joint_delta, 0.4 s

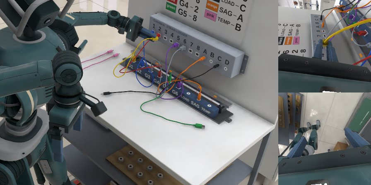R joints 7 122 20 109 -49 102 -152, 312 -366 412, 0 0 -100, 0 -100 0, 110. L joints 113 133 -110 100 143 -38 9, 324 615 235, 97 -10 -23, -21 16 -96, 13. Torso joints 486. Base. Camera 611 -1077 1090, -16 81 -56, 97 25 8

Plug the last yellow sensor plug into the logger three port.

R499500500500500500500500 L612566424527513699501487 B500500500
